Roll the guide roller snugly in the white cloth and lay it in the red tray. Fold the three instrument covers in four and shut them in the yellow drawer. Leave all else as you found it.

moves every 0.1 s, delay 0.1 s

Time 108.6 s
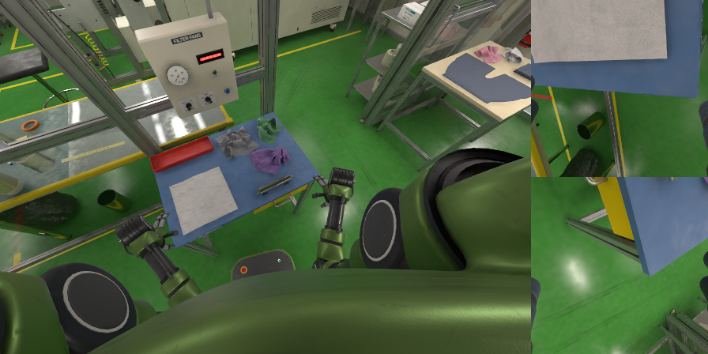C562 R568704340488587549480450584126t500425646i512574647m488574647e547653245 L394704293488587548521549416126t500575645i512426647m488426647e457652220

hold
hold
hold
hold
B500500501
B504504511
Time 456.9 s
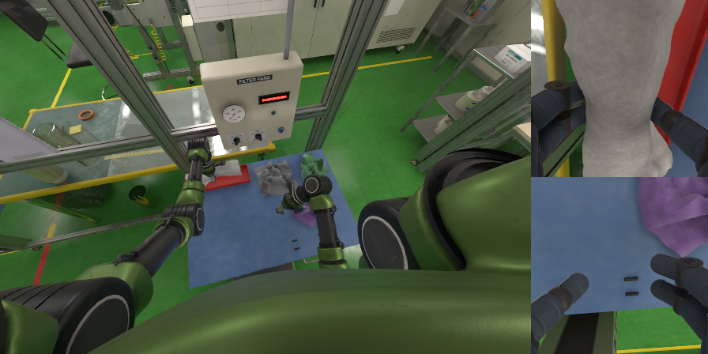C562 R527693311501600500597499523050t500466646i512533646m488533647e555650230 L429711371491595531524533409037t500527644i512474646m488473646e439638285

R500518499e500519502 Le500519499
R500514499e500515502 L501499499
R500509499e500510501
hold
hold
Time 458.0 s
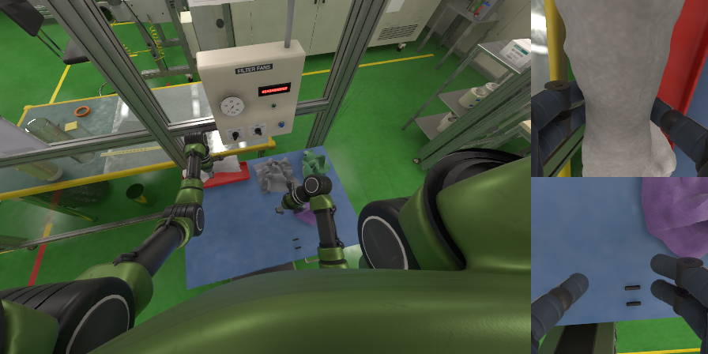C562 R527693311501600500597499523050t500466646i512533646m488533647e555650230 L429706373492594532524533409037t500527644i512474646m488473646e438637286

L497498510502500501500
L497498510
L497498509502500501500
L498498506
L498498503501500500500
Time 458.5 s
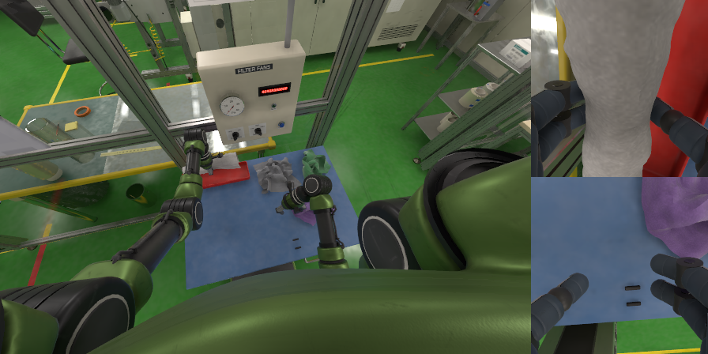C562 R527693311501600500597499523050t500466646i512533646m488533647e555650230 L427706378491593534524536410037t500527644i512474646m488473646e438635290

L499498500
hold
hold
hold
hold
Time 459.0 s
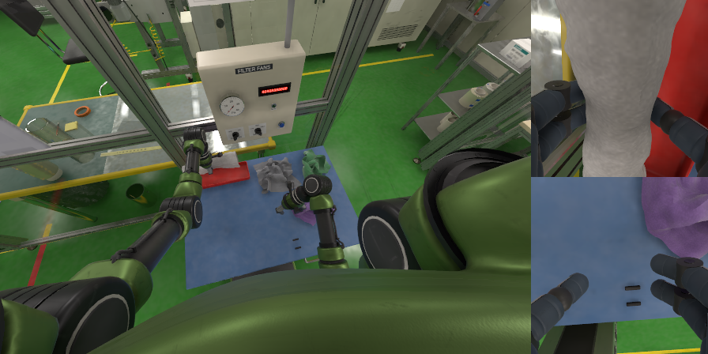C562 R527693311501600500597499523050t500466646i512533646m488533647e555650230 L427706379491593535524536410037t500527644i512474646m488473646e437634290

hold
hold
hold
hold
hold
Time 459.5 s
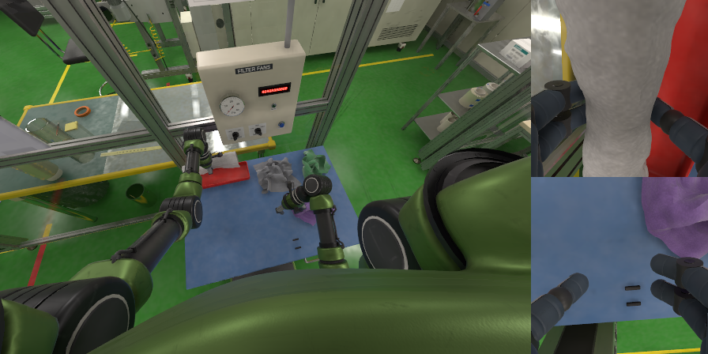C562 R527693311501600500597499523050t500466646i512533646m488533647e555650230 L427706379491593535524536410037t500527644i512474646m488473646e437634290

L501499499
L501502499
L501504499
L501505498
L501506498
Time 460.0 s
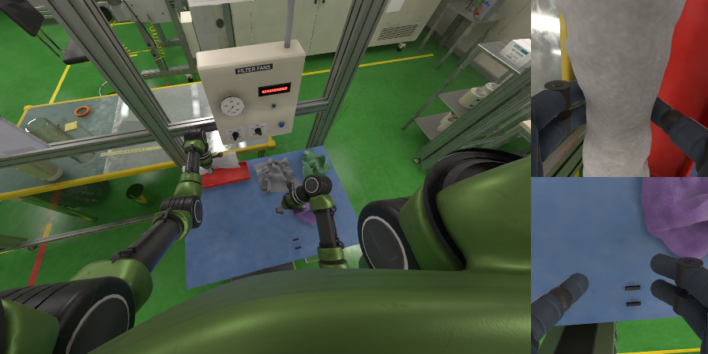C562 R527693311501600500597499523050t500466646i512533646m488533647e555650230 L427707379491593535524536410037t500527644i512474646m488473646e437634290

L501506498
L501506498
L501505499501500500500
L501505499
L501505498
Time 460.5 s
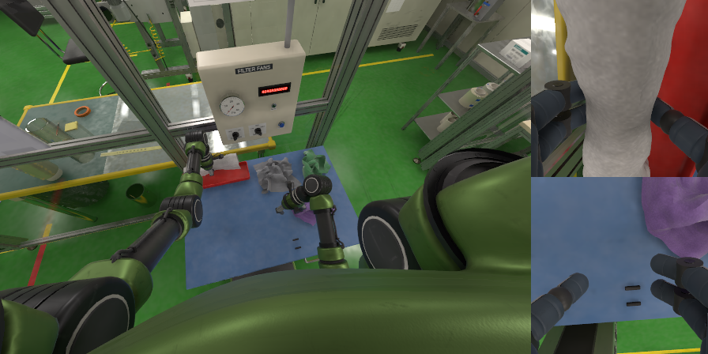C562 R527693311501600500597499523050t500466646i512533646m488533647e555650230 L427710379491593535524536410037t500527644i512474646m488473646e438634290

L500506498
L500506498
L501506498
L501505499501500501500
L501505498
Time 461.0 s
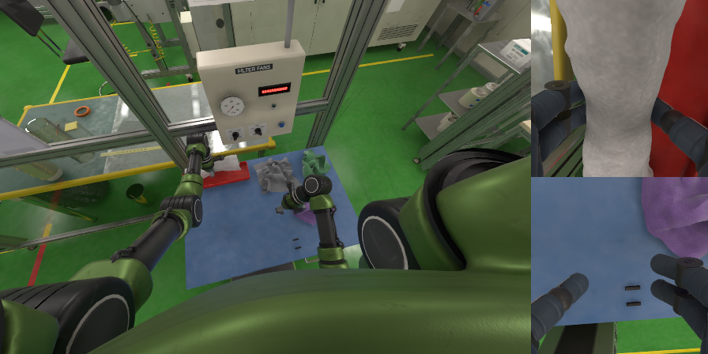C562 R527693311501600500597499523050t500466646i512533646m488533647e555650230 L427713378491593535524537410037t500527644i512474646m488473646e438634291

L501505498
L501505497500500500500
L501505497499500500500
L501505497
L501505496499500500500
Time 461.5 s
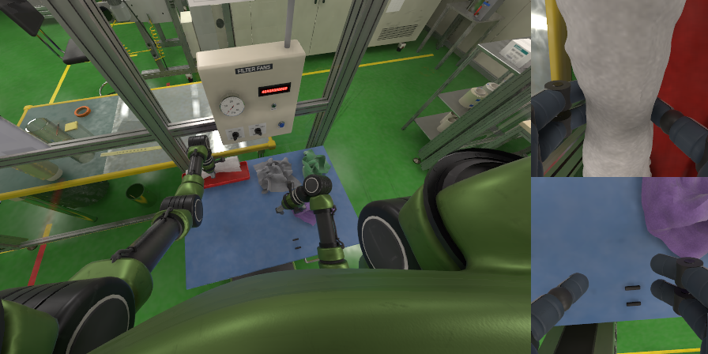C562 R527693311501600500597499523050t500466646i512533646m488533647e555650230 L428716378490593536524537410037t500527644i512474646m488473646e438633291

L502505496499500500500
L502504495498500499500
L502504495
L501503495498500499500
L501504494497500499500
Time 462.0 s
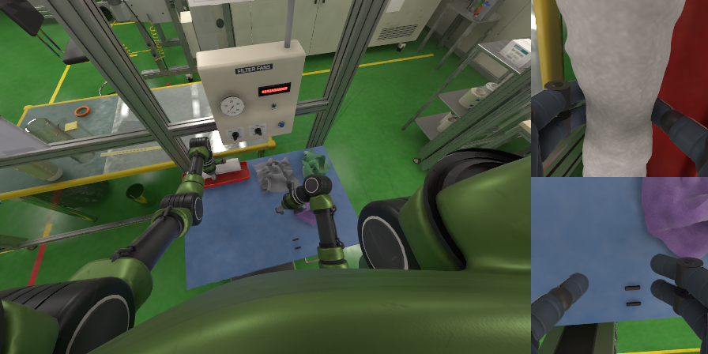C562 R527693311501600500597499523050t500466646i512533646m488533647e555650230 L429719376491594533524534409037t500527644i512474646m488473646e438633292

L501503494496500499500
L501502494495500499500
L502502493495500499500
L502502494495500499500
L502502494496500499500
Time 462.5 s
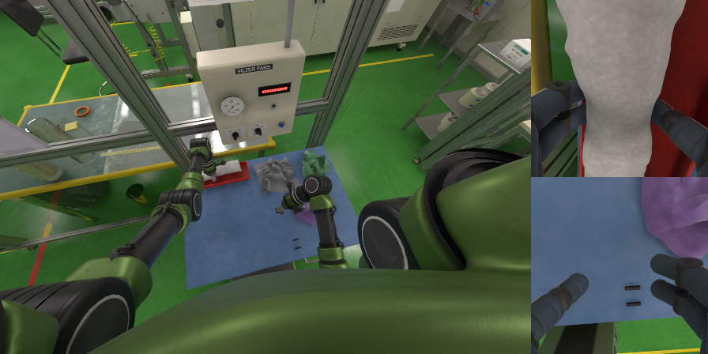C562 R527693311501600500597499523050t500466646i512533646m488533647e555650230 L429721374493596528525529407037t500527644i512474646m488473646e437630295

L501502494496500499500
L501502494496500499500
L501502494496500499500
L501502495495500499500
L501501495496500499500
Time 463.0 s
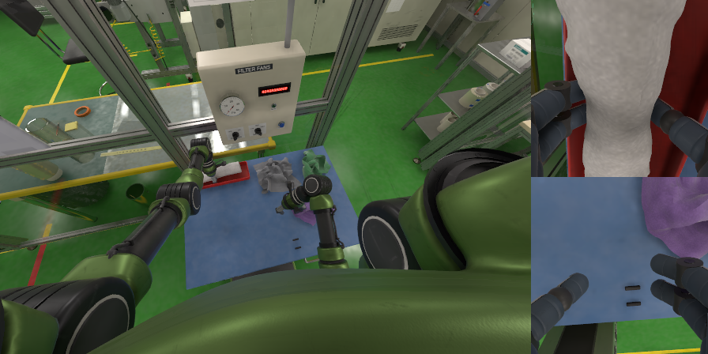C562 R527693311501600500597499523050t500466646i512533646m488533647e555650230 L429723372494597522525523406037t500527644i512474646m488473646e437625300

L501500496497500499500
hold
L501498498499500500500
hold
hold
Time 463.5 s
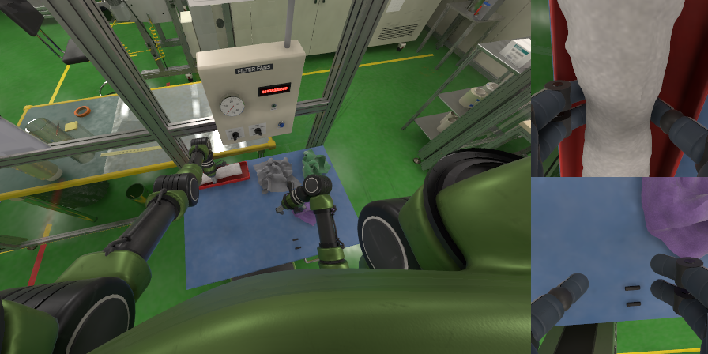C562 R527693311501600500597499523050t500466646i512533646m488533647e555650230 L430724372495598519525519405037t500527644i512474646m488473646e436621304

L500498498
hold
hold
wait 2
L500497497
hold
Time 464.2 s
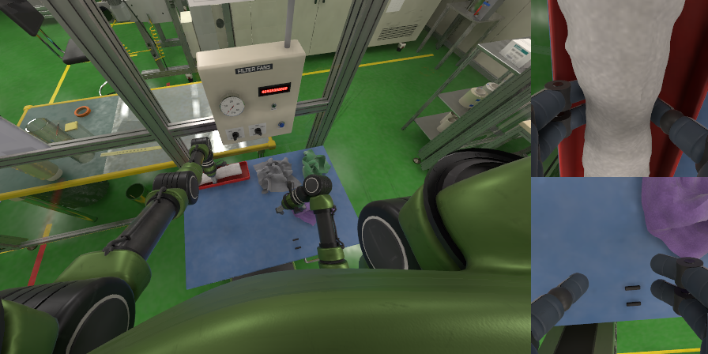C562 R527693311501600500597499523050t500466646i512533646m488533647e555650230 L430724371495598518525519405037t500527644i512474646m488473646e436621304

hold
hold
hold
L501498499
hold
L501499499501500500500
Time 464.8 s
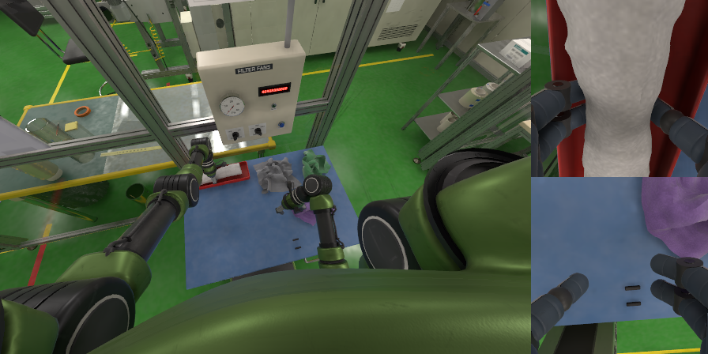C562 R527693311501600500597499523050t500466646i512533646m488533647e555650230 L430724371495598518525519405037t500527644i512474646m488473646e436622303

hold
L500500498
L500500499501500500500
L500501499
L500501499501500500500
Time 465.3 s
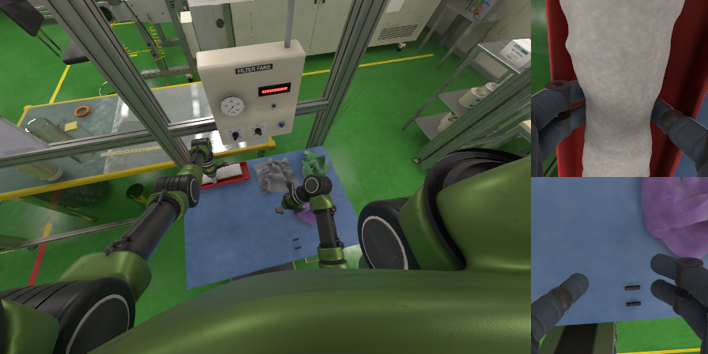C562 R527693311501600500597499523050t500466646i512533646m488533647e555650230 L430724371495598519525520405037t500527644i512474646m488473646e436623303

L500500499501500500500
L500501498
L500501498501500500500
L500501498502500500500
L500498498500500500500
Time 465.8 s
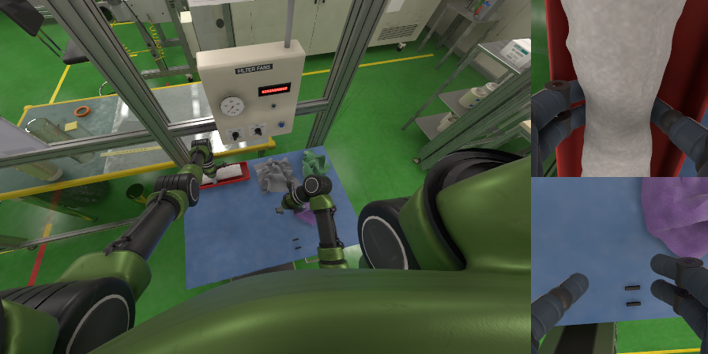C562 R527693311501600500597499523050t500466646i512533646m488533647e555650230 L430725372495598520525521406036t500527644i512473646m488473646e436622303

L500497498500500500500
hold
hold
hold
hold
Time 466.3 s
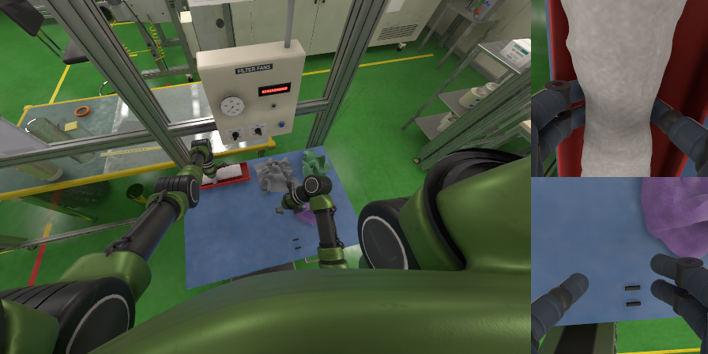C562 R527693311501600500597499523050t500466646i512533646m488533647e555650230 L430725371495598520525521406036t500527644i512473646m488473646e436623302

hold
hold
L500498498501500500500
L500499498t500483494i500514496m500514496
L500499498t500498500i500500499m500500499
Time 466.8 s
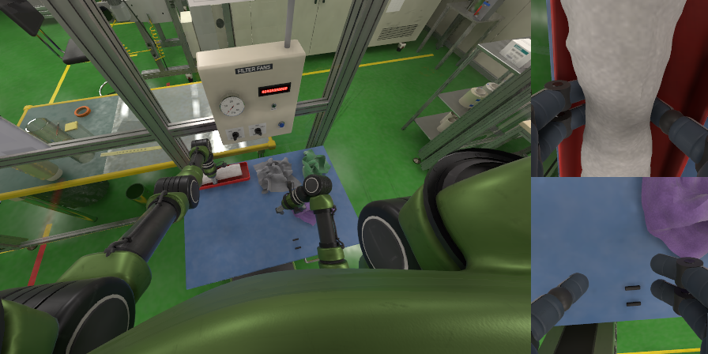C562 R527693311501600500597499523050t500466646i512533646m488533647e555650230 L430725371495598521525522406036t500527644i512473646m488473646e436624301

Lt500515502i500485501m500485501
Lt500520501i500481500m500481500
L500497499t500522500i500480500m500480500
L500497498t500520499m500487500
L500497498t500520499i500483500m500485500
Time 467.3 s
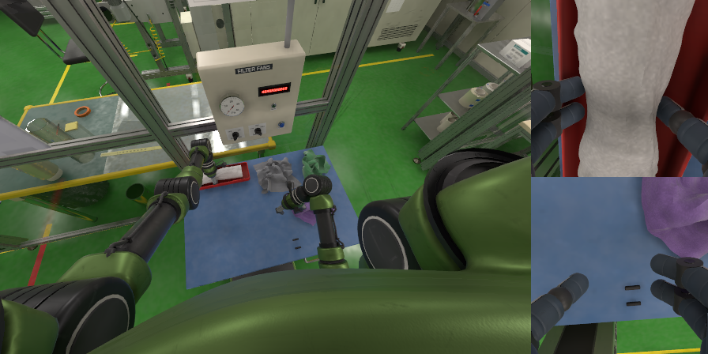C562 R527693311501600500597499523050t500466646i512533646m488533647e555650231 L429724372495598521525522406058t500539645i512464646m488463646e436624301

L500497497t500520499i500482500m500484500
L500496497t500521498i500480499m500482500
L500494497t500521498i500478499m500481500
L500494496t500518497i500479499m500481499
L500493496t500513498i500493500m500490500
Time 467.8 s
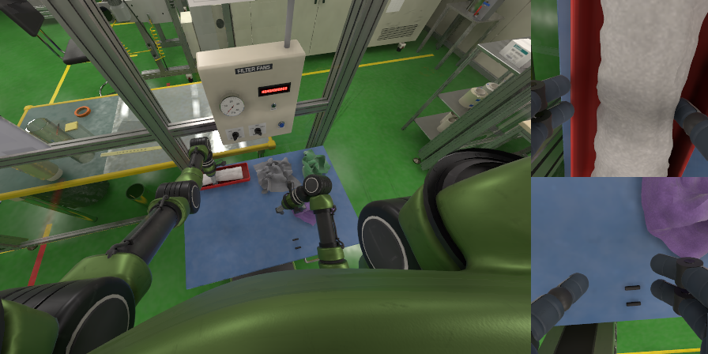C562 R527693311501600500597499523050t500466646i512533646m488533647e555650230 L429722372495598521525522406093t500557644i512446646m488447646e437627299

L501490497t500504499i500506501m500504500
L501488496t500499500i500510501m500509501
L501487496501500501500t500496501
L500485497502500501500t500494501i500505500
L500483497504500501500t500490502
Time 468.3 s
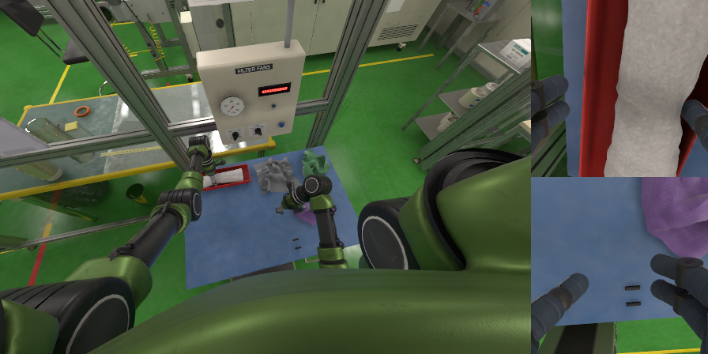C562 R527693311501600500597499523050t500466646i512533646m488533647e555650230 L430717371494597522525523406086t500556644i512453646m488453647e437632293

L499479496505500501500t500491501
L499477494505500502500t500493501
L498476492505500502500
L499483493504500501500
hold
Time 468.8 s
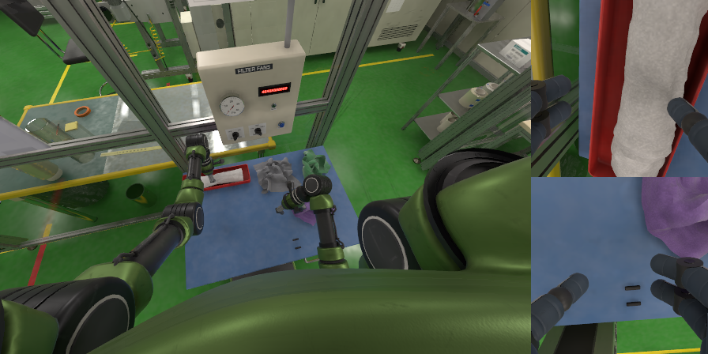C562 R527693311501600500597499523050t500466646i512533646m488533647e555650230 L429709369492596528525529408077t500548646i512454646m488453647e438639284

L500497498
hold
hold
hold
hold
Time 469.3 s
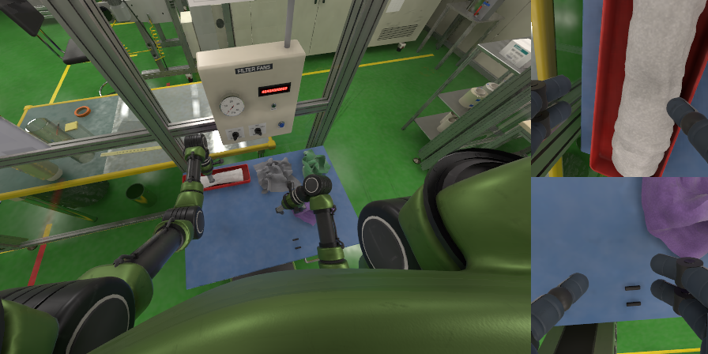C562 R527693311501600500597499523050t500466646i512533646m488533647e555650230 L429708369492595529525530408077t500548646i512454646m488453647e438639283

B499500500
B492502500
B479504500
B464507500
B451509500
B442511499
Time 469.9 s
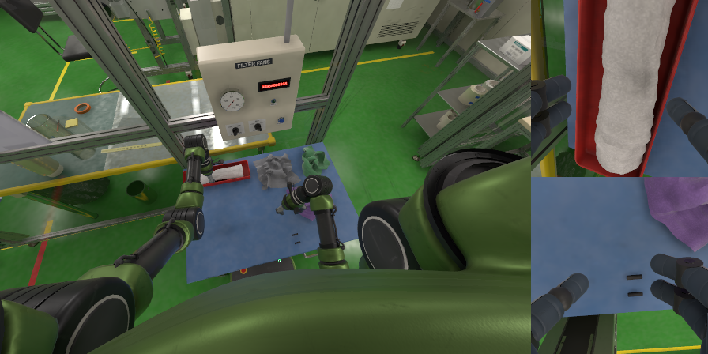C562 R527693309501600500597500523050t500466646i512533646m488533647e555649227 L429708367492595529525530408077t500548646i512454646m488453647e439640279

B438512499
B440512500
B446511500
B456509500
B469506499
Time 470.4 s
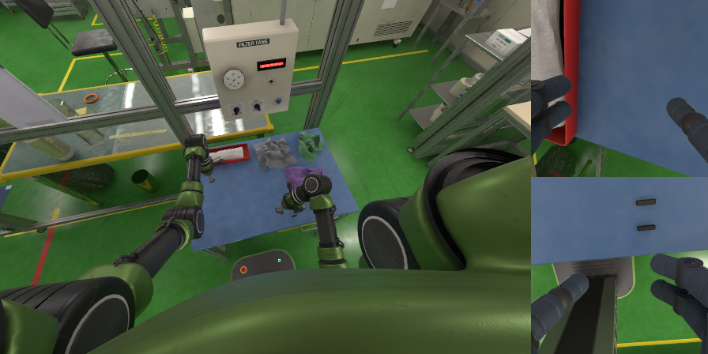C562 R527693312501600501597499523050t500466646i512533646m488533647e555650233 L429708370492595530525530408077t500548646i512454646m488453647e438639286

B484503500
hold
hold
hold
hold
